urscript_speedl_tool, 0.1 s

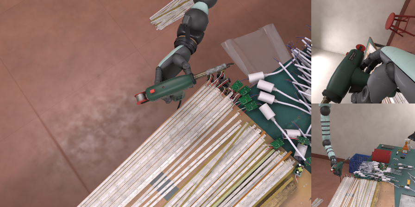R 47 992 330, 24 -31 -92, -91 25 -33, 54, tips 15 11 124, 24 80 125, 5 79 125, -14 80 122, -37 88 109. Base. Camera 1139, -1 96 28, 100 1 0

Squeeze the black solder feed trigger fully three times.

speedl(in_tool([0.047, -0.008, -0.008, 0.08, 0.71, 0.09]), a=5)
rq_move(152)
set_thumb([0.000, 0.000, 0.000])
set_index([0.000, 0.000, 0.000])
set_middle([0.000, 0.000, 0.000])
set_ring([0.001, -0.013, 0.000])
set_little([0.000, 0.000, 0.000])
set_base([0.000, 0.000, 0.00])
